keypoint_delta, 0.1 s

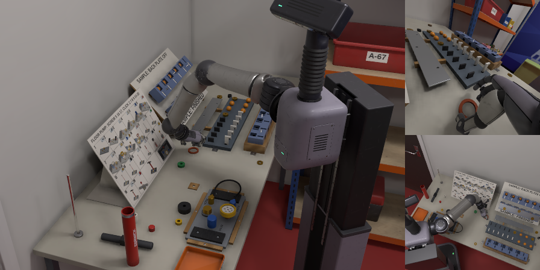R -36 1094 1681, -6 88 47, 99 0 12, 39, tips 13 4 98, 12 74 98, 5 37 62, -8 34 56. Base. Camera 1126, 0 53 85, 100 0 0

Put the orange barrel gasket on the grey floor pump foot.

R501519495504500500495500499t500502496i500499497m500499500r500500499 B500500500
